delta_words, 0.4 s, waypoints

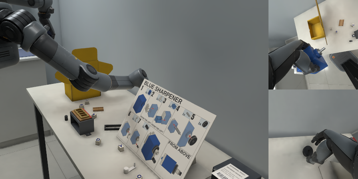R 139 615 1206, 0 100 0, 97 0 -24, 56, tips 17 11 124, 27 84 125, 6 84 124, -13 40 67. L -493 304 1397, -40 79 -47, -41 -61 -68, 51, tips 17 -15 124, 27 -82 125, 6 -82 125, -16 -83 121. Base. Camera 661, 1 37 93, 100 -3 0

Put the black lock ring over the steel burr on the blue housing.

R right 3 down 34 away 2 tipnear 1 open 3t500498500i500500500m500501500r500500501 L up 1 tipaway 0 close 14t507445475i498534491m500520495r496507500 B500500500
